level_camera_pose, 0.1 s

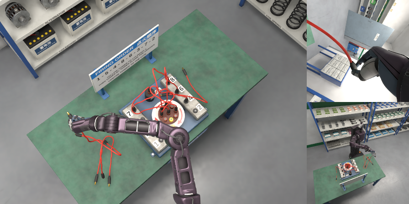R -325 1298 450, -62 39 68, -74 1 -67, 2, tips 13 29 103, 13 50 104, 6 38 52, -9 36 47, -18 35 43. Base. Camera 1744, 1 93 38, 100 -1 0
R419824362438539568426501433002t500500500i500500500m500500500r500500500l500500500 B500500500

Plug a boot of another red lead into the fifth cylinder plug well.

R427838365457543579412500452000t503525488i505477488l501499501
